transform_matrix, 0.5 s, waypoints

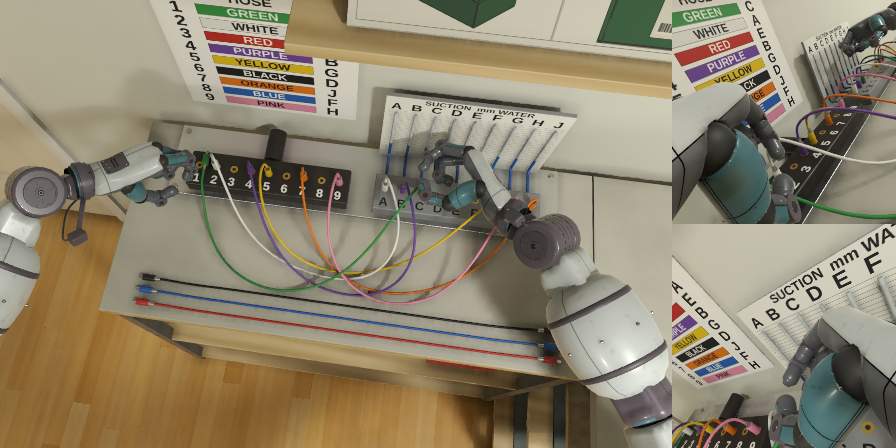R 938 -78 144, -1 92 -39, 100 1 0, 3, tips 24 42 133, 27 75 135, 9 54 93. L 869 355 110, 19 -43 -88, -68 59 -44, 9, tips 24 -37 133, 26 -79 136, 8 -54 92. Base. Camera 478 -9 1094, 34 6 -94, 16 -99 -1
right matrix: -0.007 1.000 -0.011 0.938 0.389 0.012 0.921 -0.078 0.921 0.002 -0.389 0.144; gripper: 0.003; thumb: 0.024 0.042 0.133; index: 0.027 0.075 0.135; middle: 0.009 0.054 0.093
left matrix: -0.711 -0.676 0.194 0.869 -0.680 0.590 -0.434 0.355 0.179 -0.441 -0.880 0.110; gripper: 0.009; thumb: 0.024 -0.037 0.133; index: 0.026 -0.079 0.136; middle: 0.008 -0.054 0.092
base: 0.000 0.000 0.000

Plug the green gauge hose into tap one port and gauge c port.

right matrix: -0.007 1.000 -0.010 0.938 0.389 0.012 0.921 -0.078 0.921 0.002 -0.389 0.144; thumb: 0.024 0.041 0.133; index: 0.026 0.076 0.135; middle: 0.008 0.054 0.093
left matrix: -0.820 -0.365 0.441 0.850 -0.483 0.855 -0.190 0.343 -0.308 -0.369 -0.877 0.077; thumb: 0.024 -0.038 0.134; index: 0.026 -0.078 0.136; middle: 0.008 -0.054 0.093
